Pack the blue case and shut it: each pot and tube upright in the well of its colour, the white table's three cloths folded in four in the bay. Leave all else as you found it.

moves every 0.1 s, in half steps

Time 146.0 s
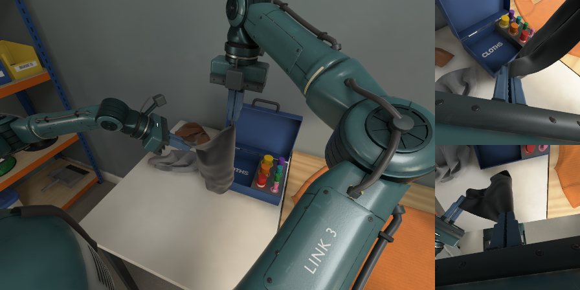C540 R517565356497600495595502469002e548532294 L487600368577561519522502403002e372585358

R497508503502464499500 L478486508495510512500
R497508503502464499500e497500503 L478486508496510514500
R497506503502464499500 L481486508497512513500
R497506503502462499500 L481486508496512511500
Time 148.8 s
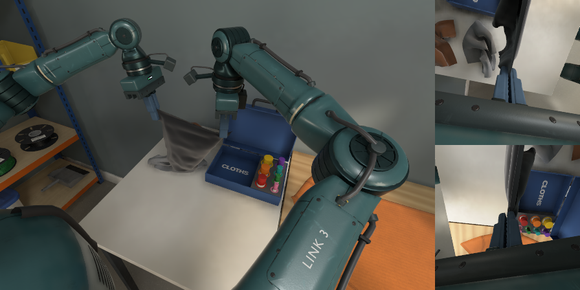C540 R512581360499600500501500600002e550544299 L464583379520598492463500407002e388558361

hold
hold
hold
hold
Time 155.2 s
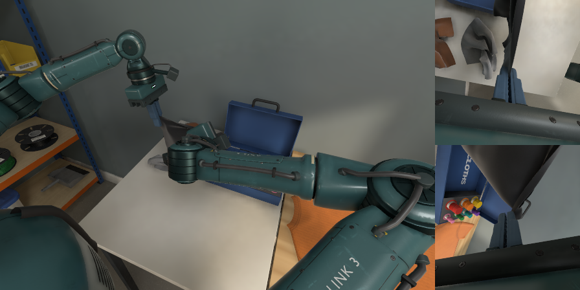C540 R512588362534545583454431556002e561548288 L465590380519598492463500407002e388561362

R497544503491502508500 L501540502
R496546498491502510500 L500544497
R494544489487502513500 L497542490
R492538481483504514500e501506502 L493536482e480512498
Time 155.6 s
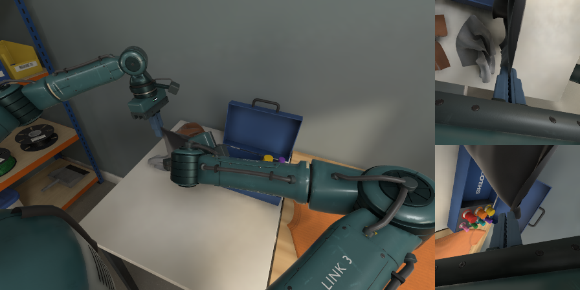C540 R511597361531555578461433563002e561552289 L464599379519598492463500407002e386566362

R488532473482504515500 L490530472
R486526467482504515500 L486526467
R485526463480506514500 L486526465
R485526463480506514500 L485524463500500500500
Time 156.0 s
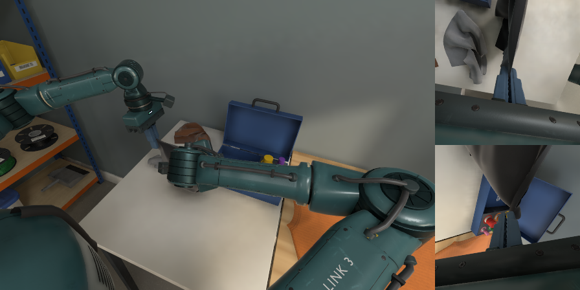C540 R508603354527568568471439573002e562553289 L462605372519598492463500407002e381568361

R485526463480506514500 L484524462
R486526462480506514500 L484526462
R486528462482506513500 L485528463
R485528463483506511500 L486528465
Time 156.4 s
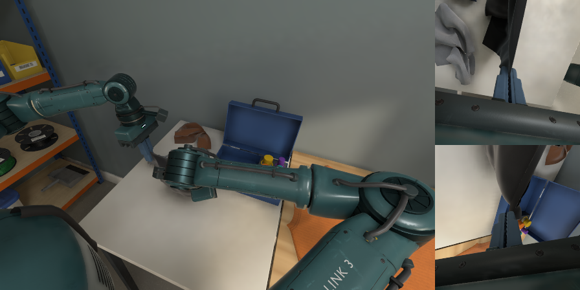C540 R505609346522579557480447582002e562555289 L458611364520598492463500407002e375572360

R485530463483506511500 L486528465
R486530465483508511500e500506503 L486528465
R488528463483508511500 L486530465
R485528463484506508500 L486528465
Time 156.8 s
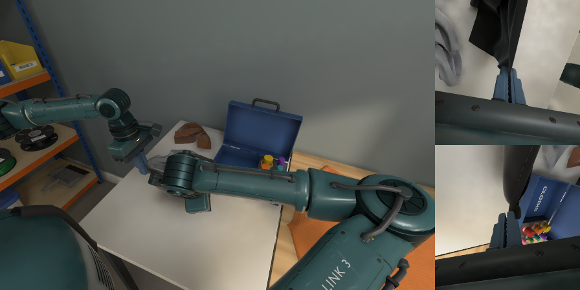C540 R502615338518587546488456589002e562557290 L455617356519598492463500407002e372575359

R485530463482506510500 L485530463
R486530465483506511500 L485530466
R487530466483506511500 L486530467500500500500
R487532466484506508500 L487530466e488506495
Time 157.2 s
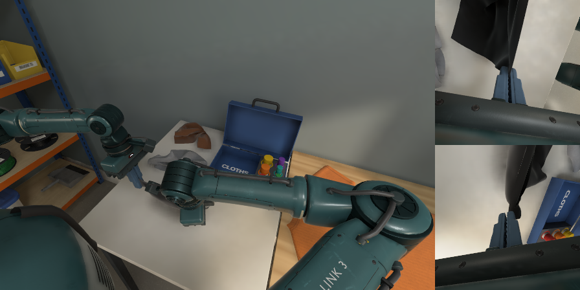C540 R499622330513593534495467594002e562560290 L452623348519598492463500407002e368578358

R487532466484506508500 L487532466
R487534466484506508500 L487532469
R486534467484508508500 L487534469
R486534467482508510500 L487534469
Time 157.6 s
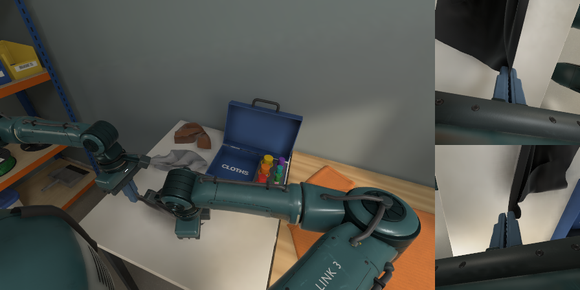C540 R496628324509597523501477597002e562565291 L450629342519598492463500407002e365581356

R487532469482506510500 L486534467
R489532468484506508500 L486534467
R487534466484508506500 L486534467
R487532466484508506500 L487532469
